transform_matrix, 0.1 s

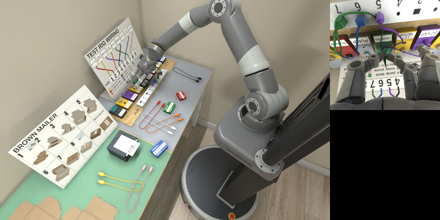R 765 4 887, 42 14 -90, -12 99 10, 5, tips 0 -16 175, 30 95 177, 0 13 178, -30 95 177. Base. Camera 64 595 1777, 37 -44 -82, -76 -65 0
matrix: -0.901 -0.123 0.417 0.765 -0.068 0.987 0.144 0.004 -0.429 0.101 -0.898 0.887; gripper: 0.005; thumb: 0.000 -0.016 0.175; index: 0.030 0.095 0.177; middle: 0.000 0.013 0.178; ring: -0.030 0.095 0.177
base: 0.000 0.000 0.000

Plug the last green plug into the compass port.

matrix: -0.901 -0.123 0.417 0.765 -0.068 0.987 0.144 0.004 -0.429 0.101 -0.898 0.882; gripper: 0.000; thumb: 0.000 0.006 0.164; index: 0.030 0.095 0.176; middle: 0.000 -0.021 0.158
